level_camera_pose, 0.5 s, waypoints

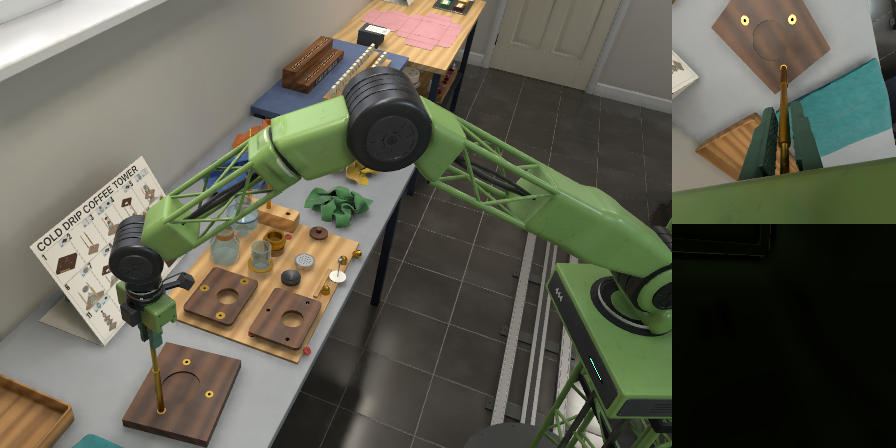R -260 934 747, 0 100 0, 79 0 -61, 17. Base. Camera 1189, 7 63 78, 99 -10 0
R435733437500600500579500439017 B500500500

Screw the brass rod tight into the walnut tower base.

R435733437500600500599501516017
